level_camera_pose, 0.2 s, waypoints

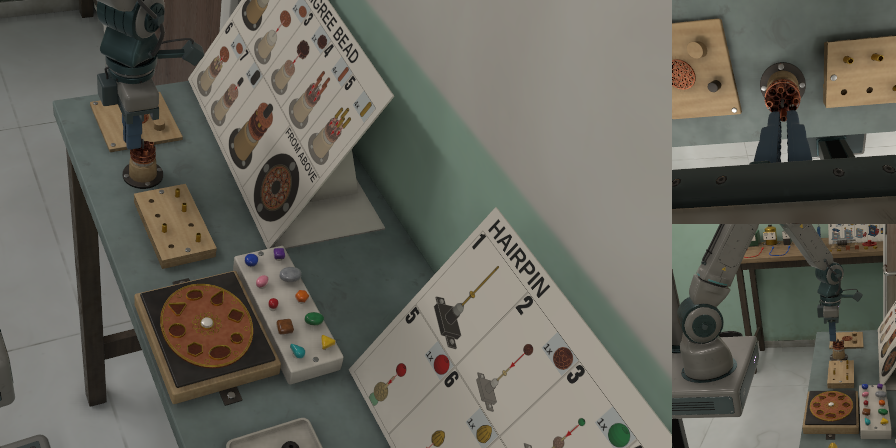R -172 903 1051, 0 100 0, 42 0 -91, 6. Base. Camera 984, 10 70 71, 99 -15 0
R457726513500600500542500409006 B500500500

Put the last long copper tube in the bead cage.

R457729513500600500541500409006
